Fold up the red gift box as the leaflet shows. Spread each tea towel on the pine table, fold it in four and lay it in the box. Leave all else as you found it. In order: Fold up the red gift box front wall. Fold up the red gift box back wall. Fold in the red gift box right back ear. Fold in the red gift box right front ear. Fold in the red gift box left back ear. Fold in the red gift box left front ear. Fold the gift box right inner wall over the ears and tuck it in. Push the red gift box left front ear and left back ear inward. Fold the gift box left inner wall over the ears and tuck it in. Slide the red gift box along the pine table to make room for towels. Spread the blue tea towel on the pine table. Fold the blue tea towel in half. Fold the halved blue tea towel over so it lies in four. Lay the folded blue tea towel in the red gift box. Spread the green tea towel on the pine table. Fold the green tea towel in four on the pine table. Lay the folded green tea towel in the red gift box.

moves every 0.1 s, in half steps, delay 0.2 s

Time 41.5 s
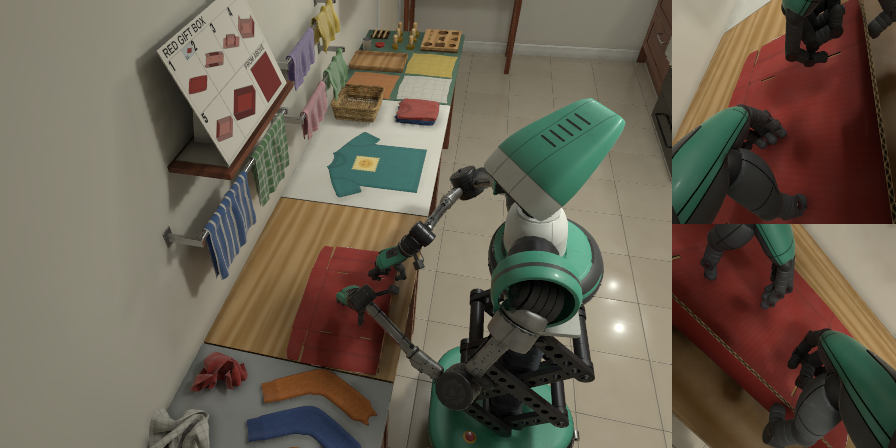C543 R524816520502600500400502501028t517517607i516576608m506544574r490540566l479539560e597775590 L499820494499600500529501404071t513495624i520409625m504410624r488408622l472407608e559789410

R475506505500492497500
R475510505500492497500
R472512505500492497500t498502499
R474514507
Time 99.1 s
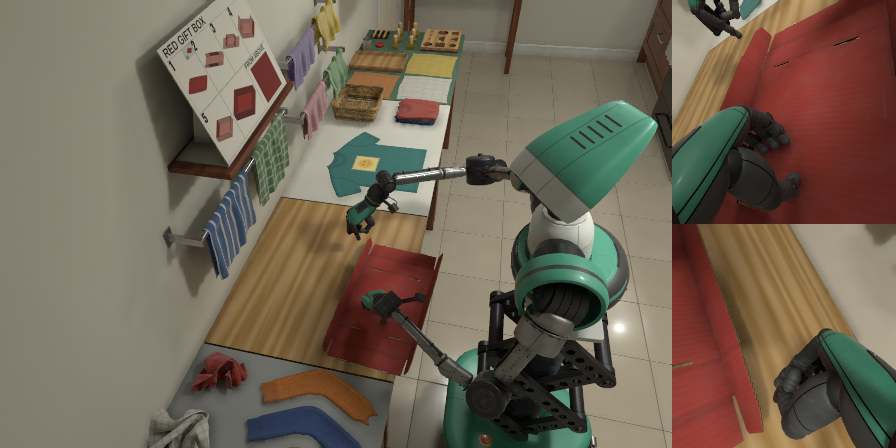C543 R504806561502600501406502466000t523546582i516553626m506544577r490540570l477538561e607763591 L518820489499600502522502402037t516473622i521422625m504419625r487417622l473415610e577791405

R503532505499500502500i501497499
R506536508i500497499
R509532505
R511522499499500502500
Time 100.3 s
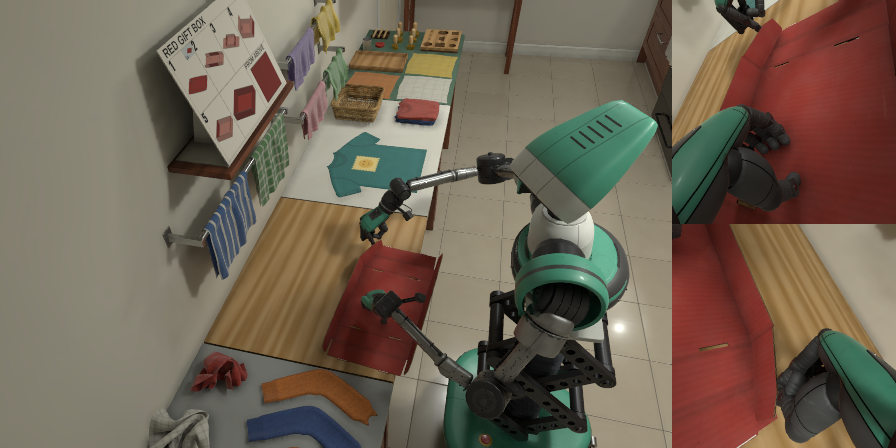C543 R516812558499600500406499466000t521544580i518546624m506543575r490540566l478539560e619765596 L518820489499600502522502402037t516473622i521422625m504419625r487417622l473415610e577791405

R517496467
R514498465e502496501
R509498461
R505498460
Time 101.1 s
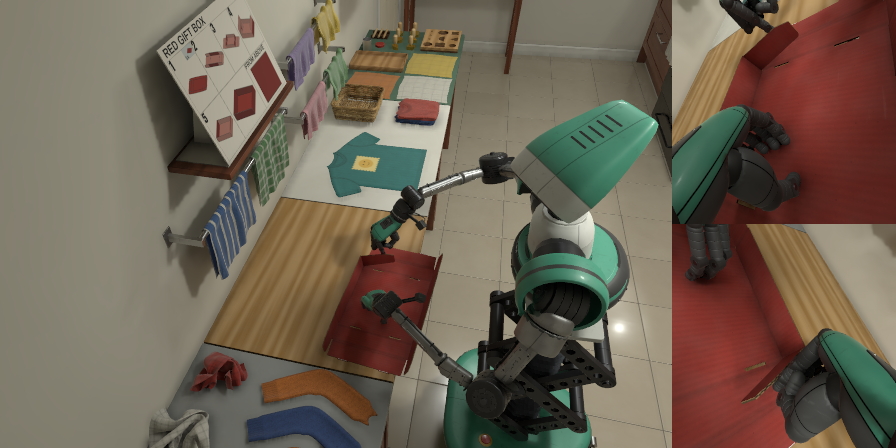C543 R523810544500600499406500466000t521544580i517549625m506543575r490540566l478539560e619766595 L518820489499600502522502402037t516473622i521422625m504419625r487417622l473415610e577791405

R481498463
R478500464
R477504468i500499500
R476504472
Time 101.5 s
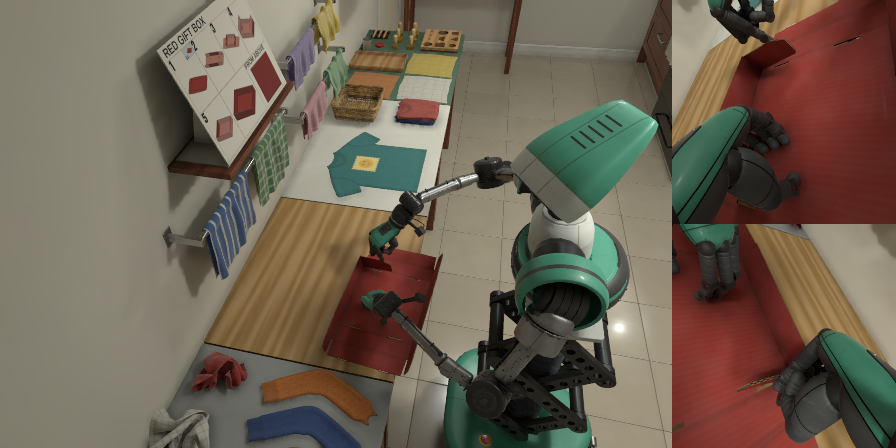C543 R521809536500600499406500466000t521544580i517548625m506543575r490540566l478539560e613769591 L518820489499600502522502402037t516473622i521422625m504419625r487417622l473415610e577791405

R478504479
R482504485i500501500
R486504491i500501500
hold
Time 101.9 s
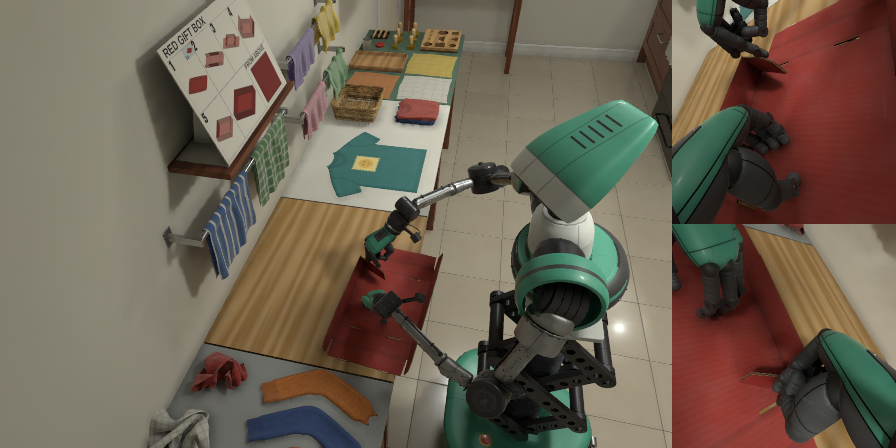C543 R517809530500600499406500466000t521544580i517547624m506543575r490540566l478539560e609770587 L518820489499600502522502402037t516473622i521422625m504419625r487417622l473415610e577791405

Ri499503501
Ri499504501
hold
Ri499503501
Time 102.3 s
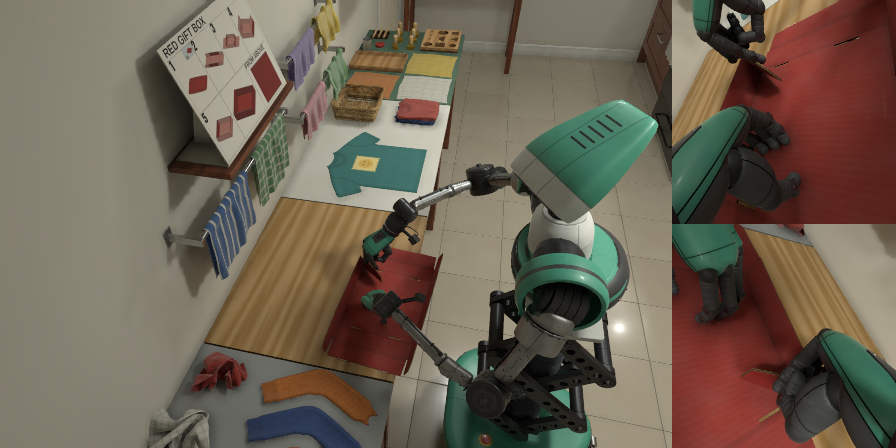C543 R516809529500600499406500466000t521544580i517548624m506543575r490540566l478539560e608770587 L518820489499600502522502402037t516473622i521422625m504419625r487417622l473415610e577791405

Ri500498500
hold
Ri501496499
hold
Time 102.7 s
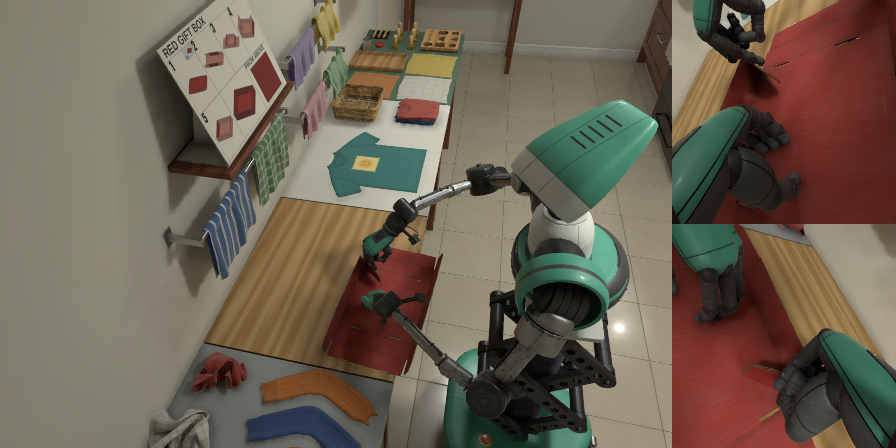C543 R516809529500600499406500466000t521544580i517550625m506543575r490540566l478539560e608770587 L518820489499600502522502402037t516473622i521422625m504419625r487417622l473415610e577791405

Ri500499500
Ri500501500
R497502500
R502496510i500501500
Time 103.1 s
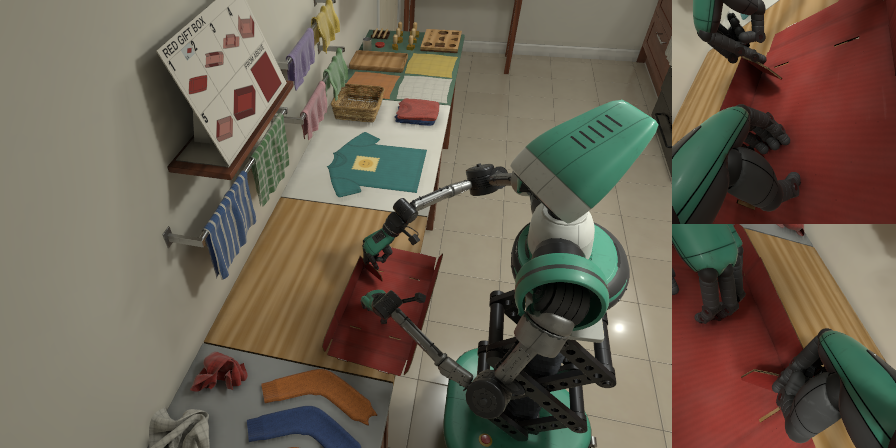C543 R516809530500600499406500466000t521544580i518546624m506543575r490540566l478539560e608770587 L518820489499600502522502402037t516473622i521422625m504419625r487417622l473415610e577791405

R509490518i499503501
R518482525i499503501
R525478529501498498500
R535474530501494498500i500502501
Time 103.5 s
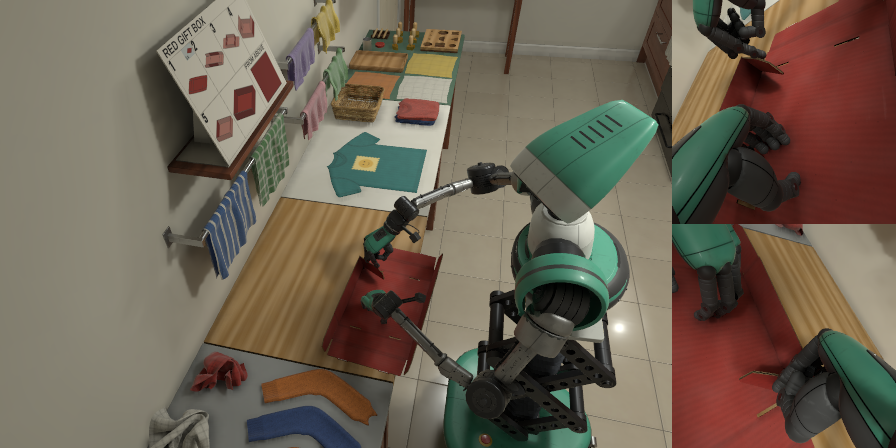C543 R518808532500600499406499466000t521544580i517548624m506543575r490540566l478539560e611769589 L518820489499600502522502402037t516473622i521422625m504419625r487417622l473415610e577791405

R542472528500492500500i500502501
R549476523500490500500i500498499
R553482518500488497500
R557492514500488497500
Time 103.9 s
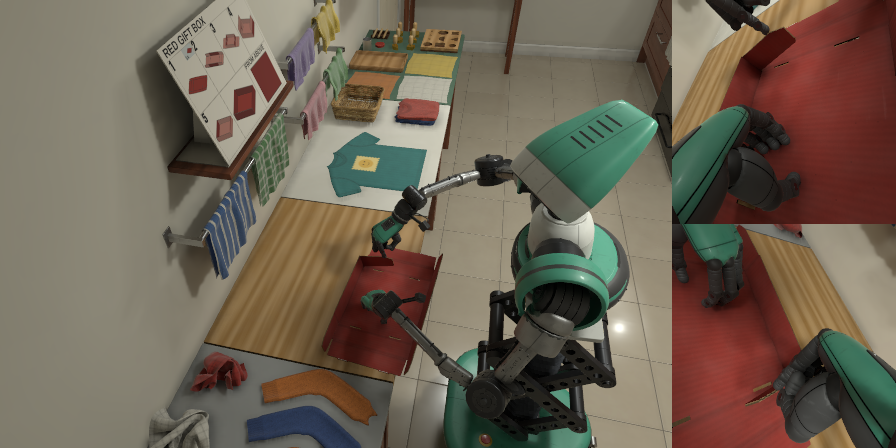C543 R526802538499600500407499462000t521544580i517551626m506543575r490540566l478539560e620764596 L518820489499600502522502402037t516473622i521422625m504419625r487417622l473415610e577791405

R558498509498490499500i500497499
R560504503498490499500
R564504502500490497500
R565506500501490498500
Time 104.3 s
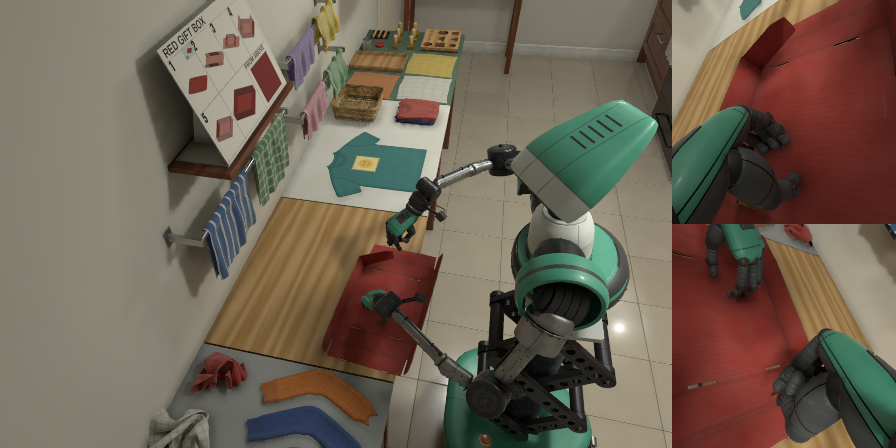C543 R539800541499600500411499455000t521544580i517547624m506543575r490540566l478539560e631758602 L518820489499600502522502402037t516473622i521422625m504419625r487417622l473415610e577791405

R565508500500490497500i500501500
R562508498500490497500
R559508495498490499500i500500501
R555510494498490499500
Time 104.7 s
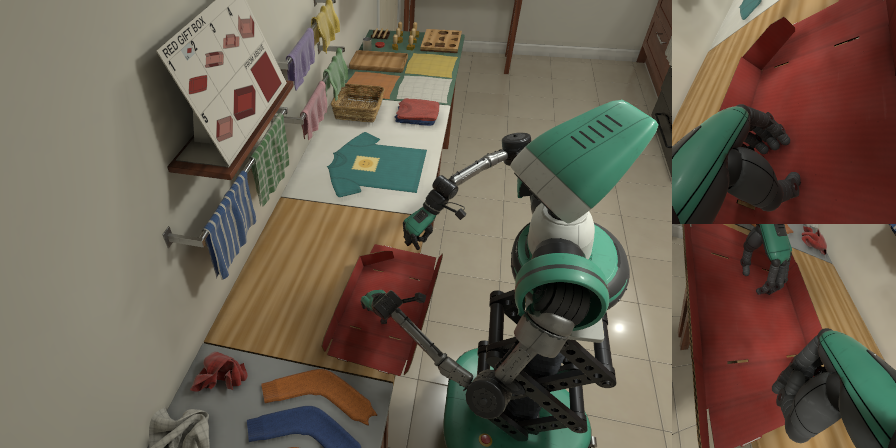C543 R554801542499600500414500449000t521544580i518546623m506543575r490540566l478539560e643750606 L518820489499600502522502402037t516473622i521422625m504419625r487417622l473415610e577791405

R550512493500492497500i500499500
R542522491500494497500
R535532493i500501500
R528544495i500501501
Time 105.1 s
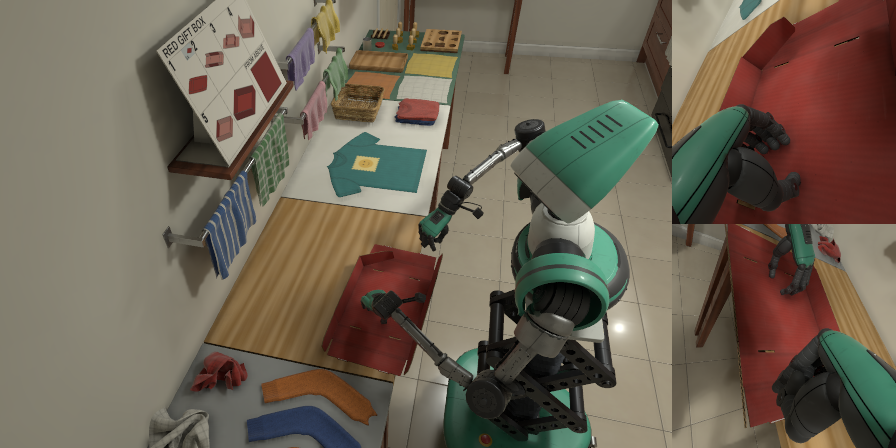C543 R566803540499600500418500443000t521544580i518546624m506543575r490540566l478539560e651741607 L518820489499600502522502402037t516473622i521422625m504419625r487417622l473415610e577791405

R521548494500500500500
R514542496i500499500
R508534499i499502501
R502526501i499506502
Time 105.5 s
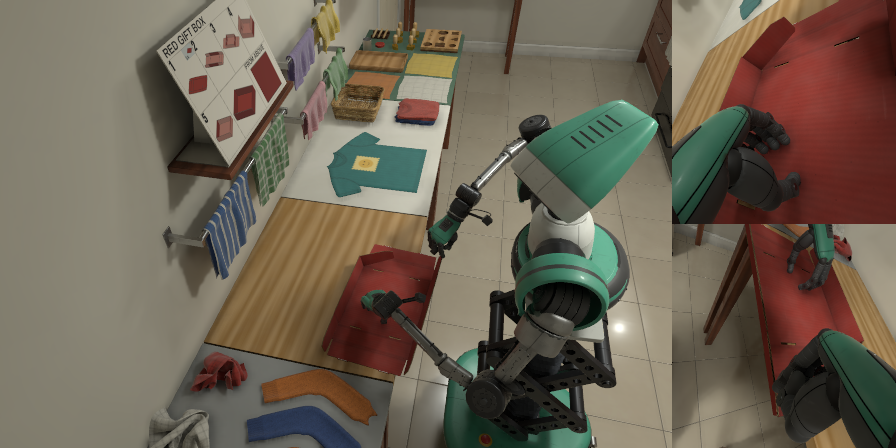C543 R572811539499600499418499443000t521544580i518543623m506543575r490540566l478539560e653740607 L518820489499600502522502402037t516472622i521422625m504419625r487417622l473415610e577791405

L500534494
Ri499504501
Ri499504501 L499536492
Ri500502501 L499534492
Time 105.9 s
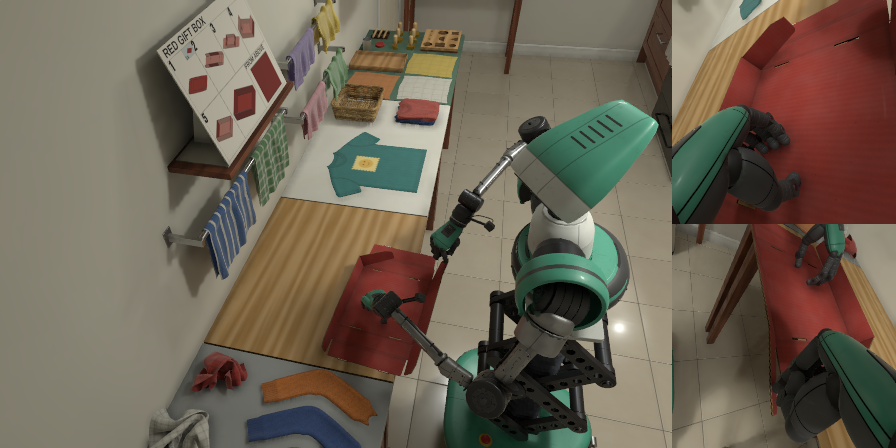C543 R573815539500600500418500443000t521544580i518546624m506543575r490540566l478539560e653741606 L518820489499600502522502402038t516473622i521422625m504419625r487417622l473415610e577791406

Ri500502501
hold
R496500502
hold
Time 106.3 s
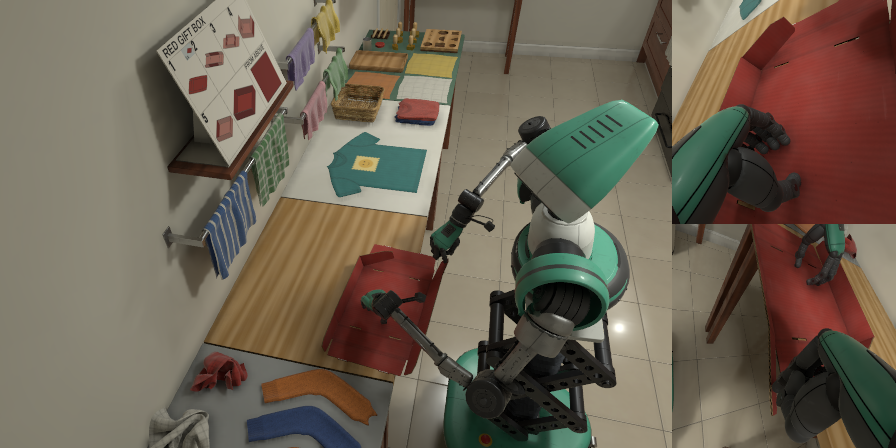C543 R573815539500600500418500443000t521544580i518548624m506543575r490540566l478539560e653741606 L518820489499600502522502402038t516473622i521422625m504419625r487417622l473415610e577791406

hold
hold
R490482499
R486464498
R484458500
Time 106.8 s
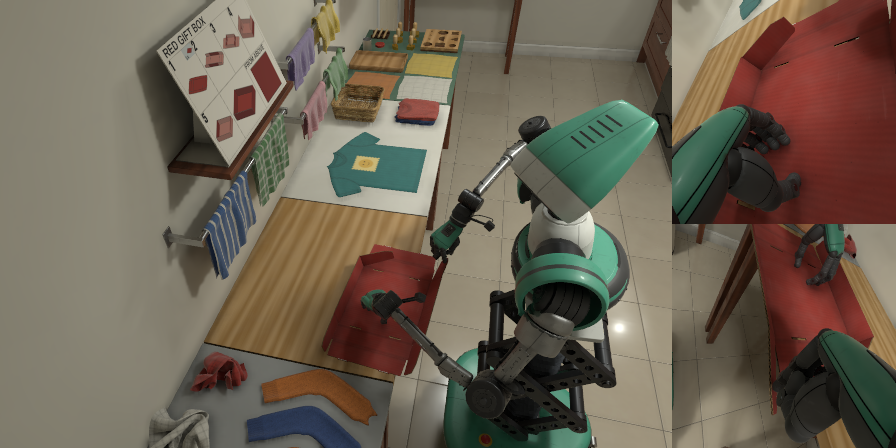C543 R573815539500600500418500443000t521544580i518548625m506543575r490540566l478539560e653740607 L518820489499600502522502402038t516473622i521422625m504419625r487417622l473415610e577791406

R484462500
R487476500
hold
hold
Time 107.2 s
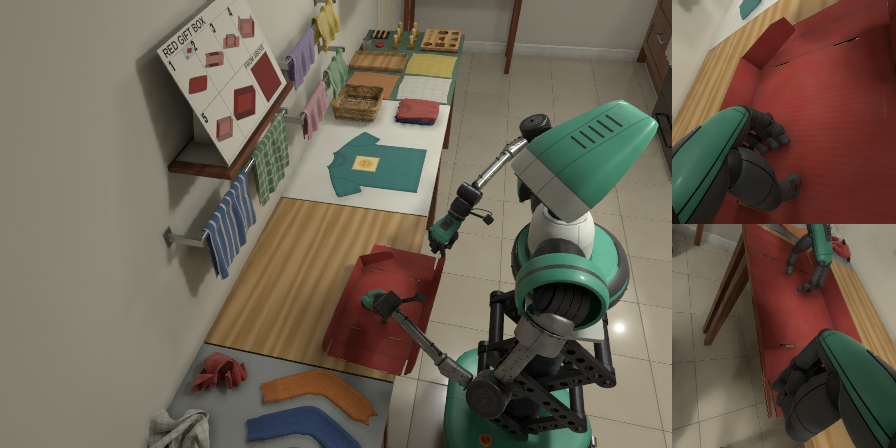C543 R571806539499600500418499443000t521544580i518548625m506543575r490540566l478539560e653739607 L518820489499600502522502402038t516473622i521422625m504419625r487417622l473415610e577791406

R494502500
hold
L496534492 B499500500
L491534495 B496500500
L485534496 B493500500
L481534497 B490500500
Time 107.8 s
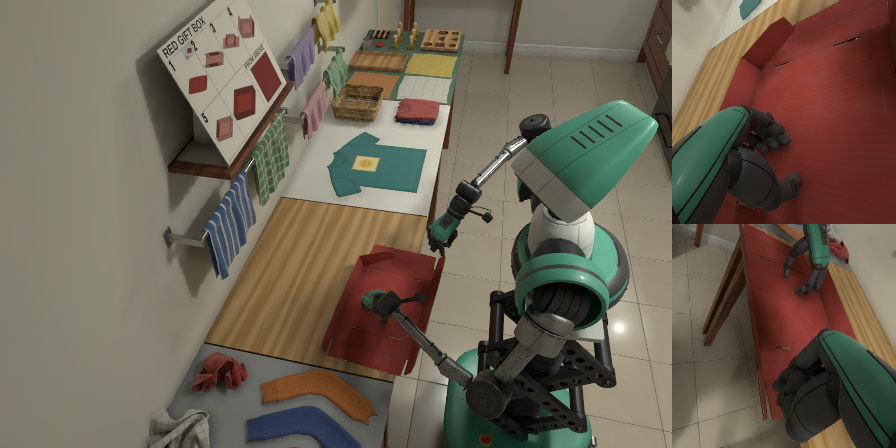C543 R571806539500600500418500443000t521544580i518548625m506543575r490540566l478539560e653739607 L518820489499600502522502402038t516473622i522422625m505419625r487417622l473415610e577791406

L477534499 B489500501
L476534501 B487500501
L473534501 B486500501
L470534501 B484500500
